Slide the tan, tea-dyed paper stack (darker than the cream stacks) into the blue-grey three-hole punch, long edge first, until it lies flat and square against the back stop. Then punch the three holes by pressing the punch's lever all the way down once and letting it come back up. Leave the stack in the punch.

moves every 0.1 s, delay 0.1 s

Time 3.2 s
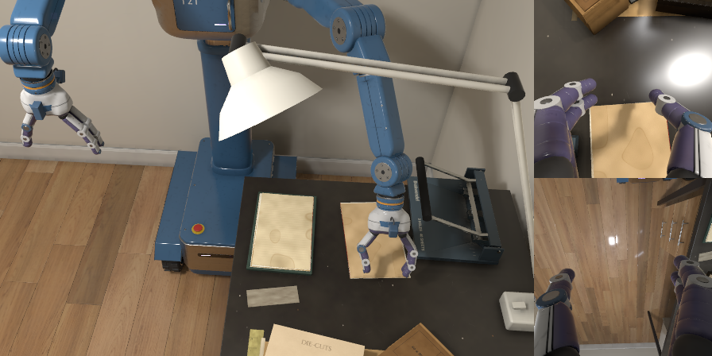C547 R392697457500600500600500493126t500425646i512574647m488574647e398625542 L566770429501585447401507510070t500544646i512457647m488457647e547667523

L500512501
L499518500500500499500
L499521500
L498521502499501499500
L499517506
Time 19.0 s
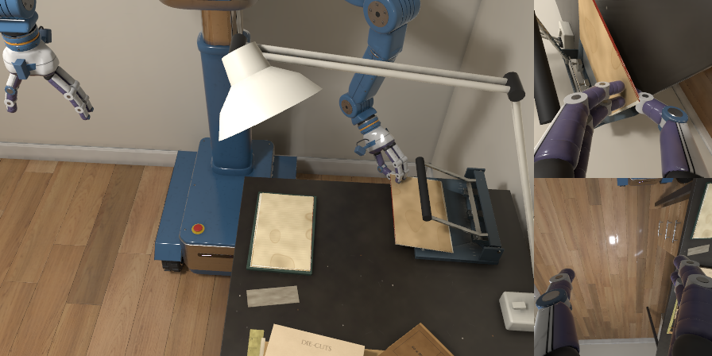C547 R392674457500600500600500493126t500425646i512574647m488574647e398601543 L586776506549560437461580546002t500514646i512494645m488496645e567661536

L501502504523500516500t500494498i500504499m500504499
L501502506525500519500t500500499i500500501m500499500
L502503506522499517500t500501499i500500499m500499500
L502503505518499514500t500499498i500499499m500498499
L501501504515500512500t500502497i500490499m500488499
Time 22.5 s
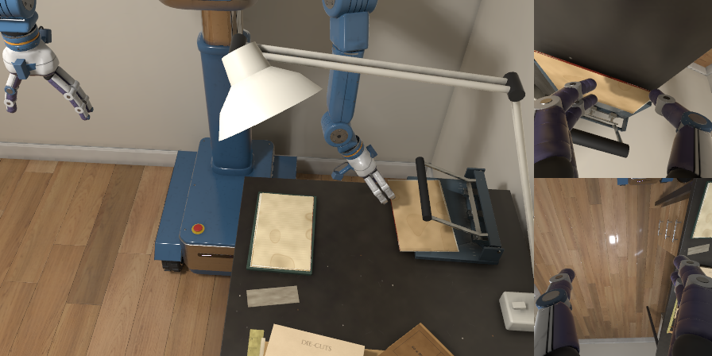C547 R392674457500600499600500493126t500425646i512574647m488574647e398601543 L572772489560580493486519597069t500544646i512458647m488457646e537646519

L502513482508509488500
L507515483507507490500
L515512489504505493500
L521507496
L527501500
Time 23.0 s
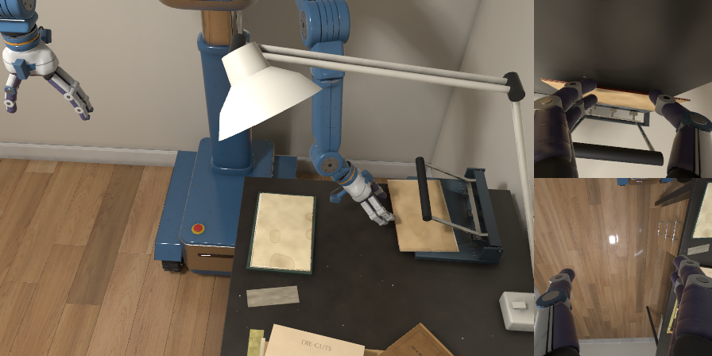C547 R392674457500600499600500493126t500425646i512574647m488574647e398601543 L576779481570571495499509600069t500544646i512458647m488457646e530660517

L527498502
L526496502
L525494503500500499500
L522492502
L518492503
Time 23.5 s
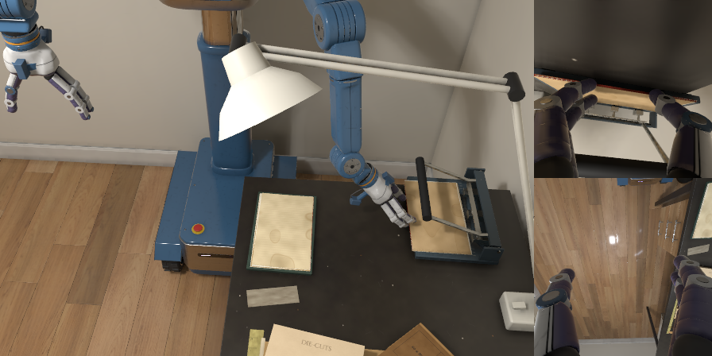C547 R392674457500600500600500493126t500425646i512574647m488574647e398601543 L589778480570571494499509600069t500544646i512458647m488457646e538661519

L515494503
L512497504
L511498504
L510498504
L508498504
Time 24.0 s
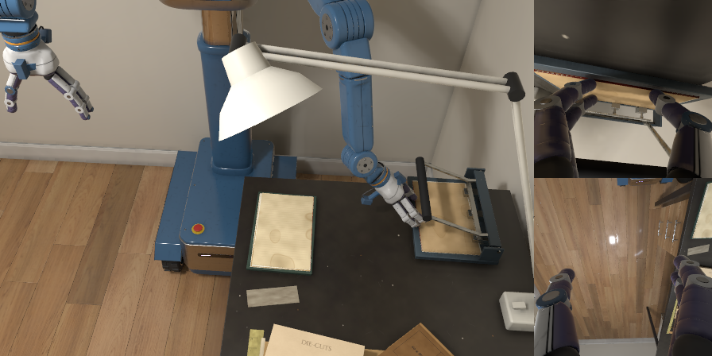C547 R392674457500600499600500493126t500425646i512574647m488574647e398601543 L594777479570571494499509600069t500544646i512458646m488457646e541662521

L508499504
Li500498501
Li500497501
hold
Li500496501
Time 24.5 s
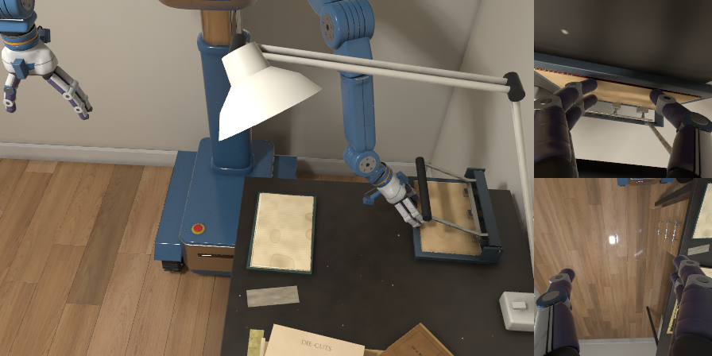C547 R391674457500600499600500493126t500425646i512574647m488574647e398601543 L595777479570571494500509600069t500545646i512459646m488457646e542662521

L504499505t500505500i500490501m500494500
L495494506t500519499i500475500m500482500
L484488506t500527499i500465498m500479500
L472485507t500518500i500476498m500483500
L466485507t500509500i500492499m500489499
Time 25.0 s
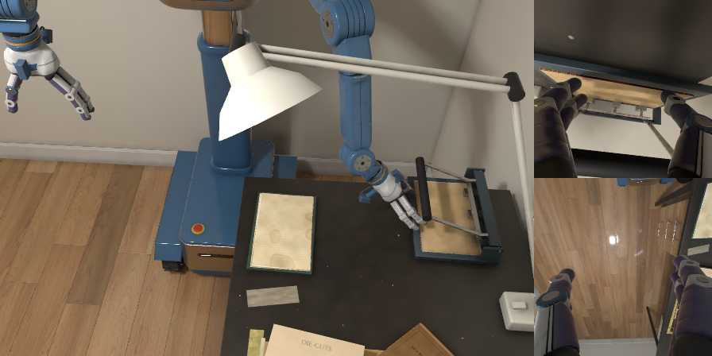C547 R392674457500600500600500493126t500425646i512574647m488574647e398601543 L589774480570571494499510600117t500567645i512429646m488438647e539657519

L476489507t500503500i500503501m500494500
hold
Lt500501500
Lt500499500
hold
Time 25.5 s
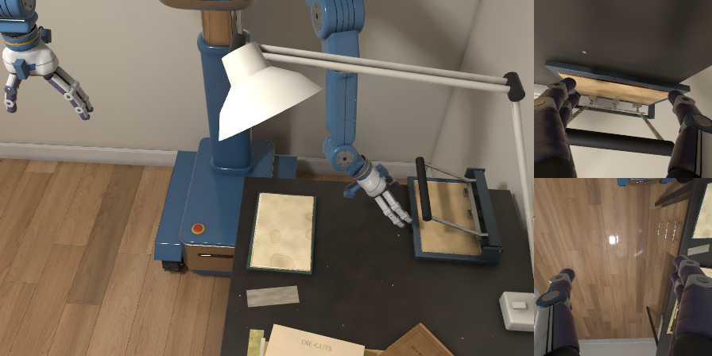C547 R392674457500600500600500493126t500425646i512574647m488574647e398601543 L582772480571571494499509600121t500570645i512431646m488432647e535654518

hold
L500497504
L500498503
hold
hold
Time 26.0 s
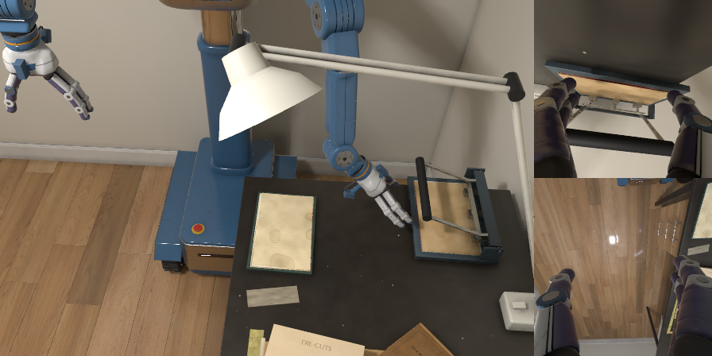C547 R392674457500600499600500493126t500425646i512574647m488574647e398601543 L582772480571571494499509600120t500569645i512432646m488432647e535655518

hold
hold
L501497503
L501497499498501501500
L502496491495503503500
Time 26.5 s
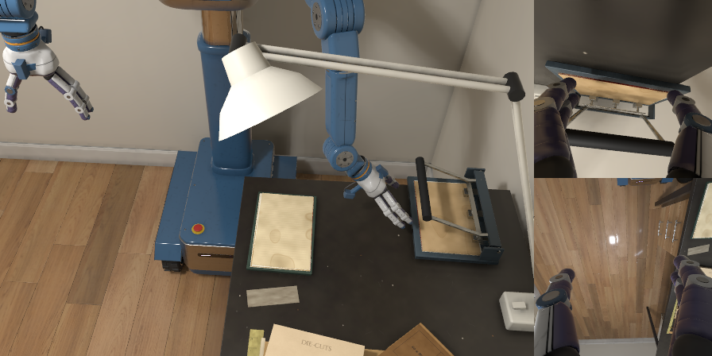C547 R392674457500600500600500493126t500425646i512574647m488574647e398601543 L582772479570571493500510599120t500569645i512432646m488432647e535654518

L503494482492505504500
L503492474490508506500
L501490468488510509500
L498488465486512512500
L494486466487514514500
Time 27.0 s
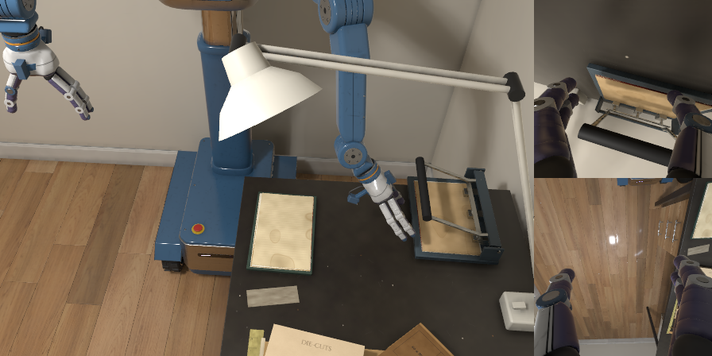C547 R392674457500600500600500493126t500425646i512574647m488574647e398601543 L581768461554577467512531594120t500569645i512432647m488432647e541650520

L491484469488515516500
L488481474490515519500
L486480484493513521500
L487482494497512521500
L492480500502511520500
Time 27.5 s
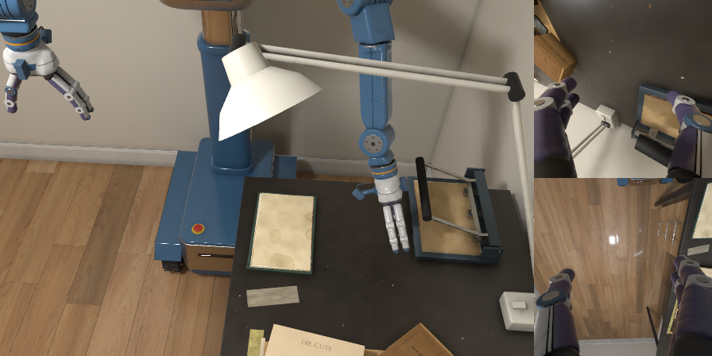C547 R392674457500600500600500493126t500425646i512574647m488574647e398601543 L573759446516585450520547586120t500569645i512432647m488432647e551643525

L497478510506509519500
L503482526511506516500
L512483533515504511500
L520483539519501507500
L525484543521498503500
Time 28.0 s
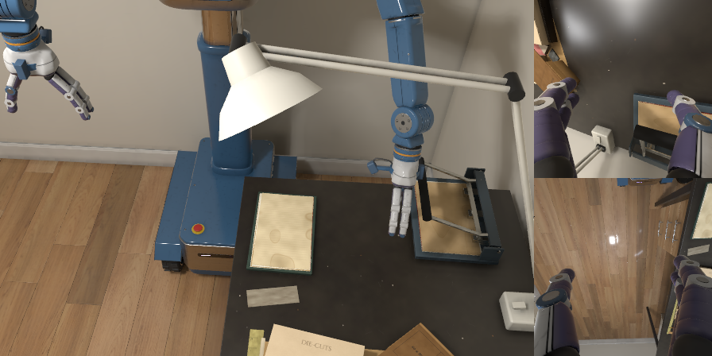C547 R392674457500600500600500493126t500425646i512574647m488574647e398601543 L575751457493594467518534592120t500569645i512432647m488432647e563636534

L528485543520496500500
L530485542519495497500
L529486539517494496500
L526487535515494495500
L521488527511495495500
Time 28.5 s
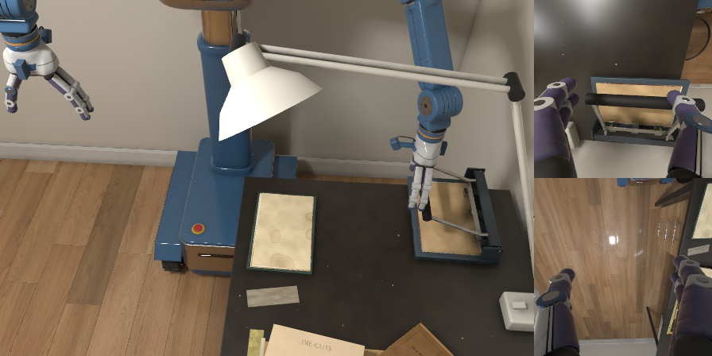C547 R392674457500600500600500493126t500425646i512574647m488574647e398601543 L589745476497600497511503599120t500569645i512432647m488432647e570633541

L515491519507496496500
L508494513
L503496508502499499500
hold
hold
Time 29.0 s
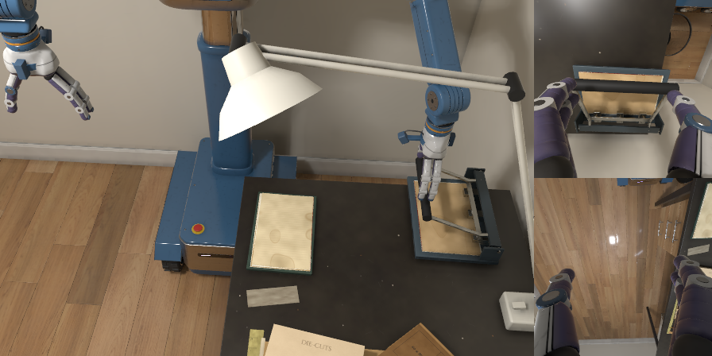C547 R392674457500600500600500493126t500425646i512574647m488574647e398601543 L592744479499600501509499600120t500569645i512432647m488432647e570633542

hold
hold
L502497507
hold
hold
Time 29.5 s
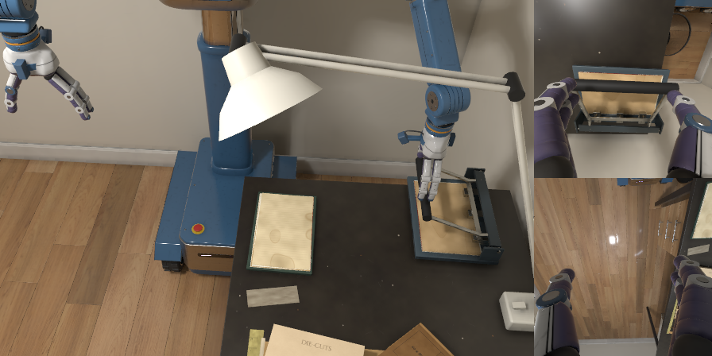C547 R392674457500600500600500493126t500425646i512574647m488574647e398601543 L592744479499600501509499600120t500569645i512432647m488432647e570633542

L503499506
L506507508
L509515510
L507517509
L502516507
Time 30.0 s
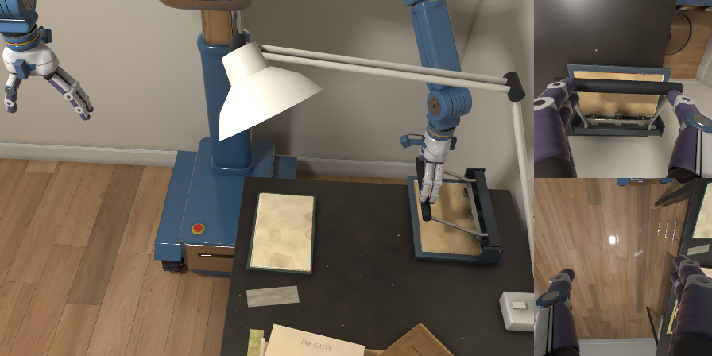C547 R392674457500600499600500493126t500425646i512574647m488574647e398601543 L594751480499600502509498600120t500569645i512432646m488432647e570637540

L499516507500499499500
L498519508
L498526509
L498531510
L499533512
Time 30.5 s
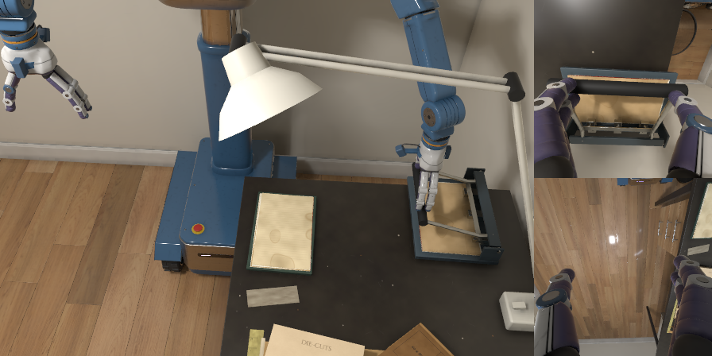C547 R390673458501600499600499493126t500425646i512574647m488574647e398601543 L592757481501600501508499600123t500571644i512431646m488431646e567643536

Lt500498502i500502501m500501500
Lt500497502m500503501
Lm500505501
L503507508t500500502i500497501m500499502
L504499507i500496501
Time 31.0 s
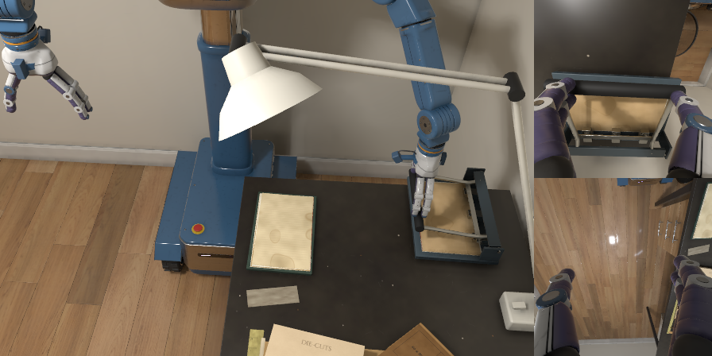C547 R391674457500600499600500493126t500425646i512574647m488574647e398601543 L592762481500600501508499600126t500573645i512430646m488428645e566645535

L505488505t500502502i500496501m500499502
L507475502i500497501
L507465502i500498500
L504458504
L497455506i500501500
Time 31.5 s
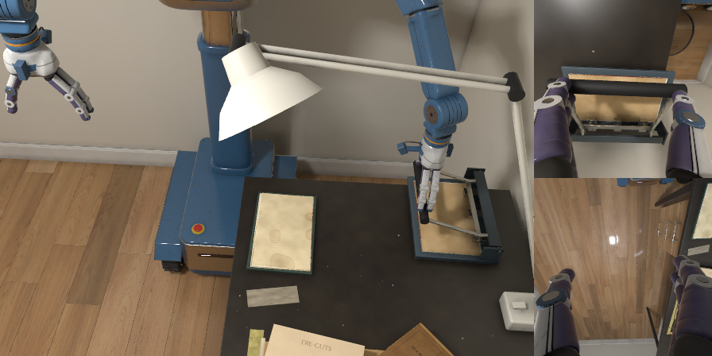C547 R392674457500600500600500493126t500425646i512574647m488574647e398601543 L593750480500600501509499600126t500576646i512425647m488426647e570637540

L486455507t500499500m500500499
L476456507t500500499
L470464509
L472474510m500499500
L483485509
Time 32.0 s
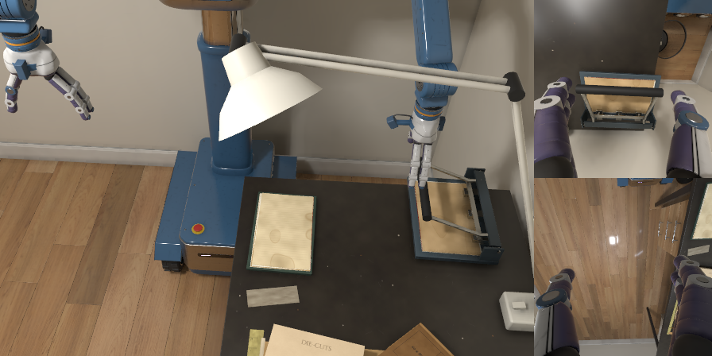C547 R392674457500600500600500493126t500425646i512574647m488574647e398601543 L580731481500600501509499600126t500575646i512426647m488426646e572623549

L495493507
L501498506
hold
hold
hold
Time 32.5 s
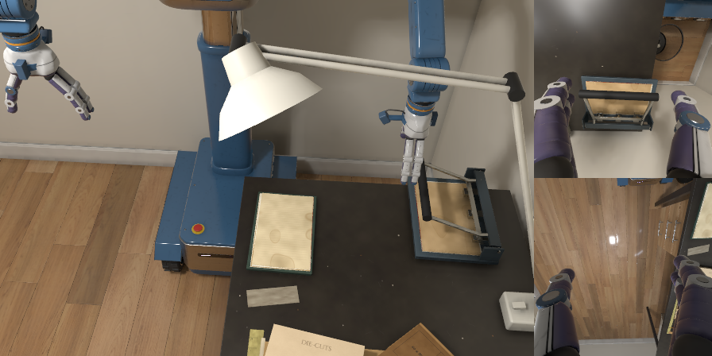C547 R392674457500600500600500493126t500425646i512574647m488574647e398601543 L579730481500600501509499600126t500575646i512426647m488426647e572622550

hold
hold
hold
hold
hold
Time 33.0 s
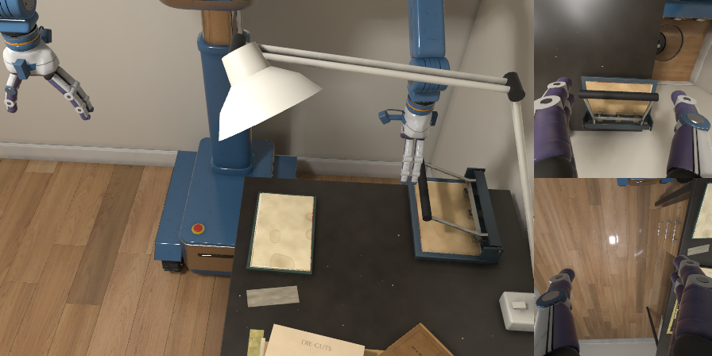C547 R392674457500600500600500493126t500425646i512574647m488574647e398601543 L579730481500600501509499600126t500575646i512426647m488426647e572622550

hold
hold
hold
hold
hold
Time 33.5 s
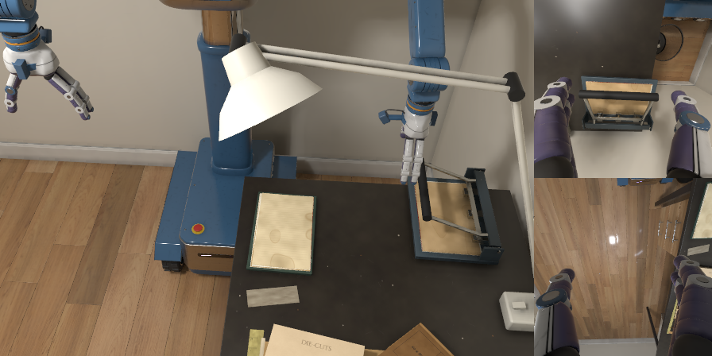C547 R392674457500600500600500493126t500425646i512574647m488574647e398601543 L579730481500600501509499600126t500575646i512426647m488426647e572622550

hold
hold
hold
hold
hold
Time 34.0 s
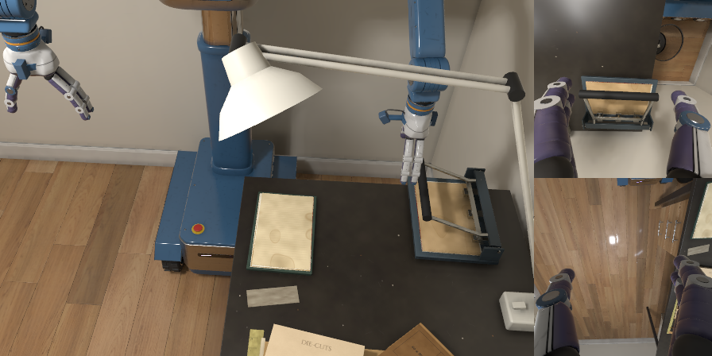C547 R392674457500600500600500493126t500425646i512574647m488574647e398601543 L579730481500600501509499600126t500575646i512426647m488426647e572622550

done
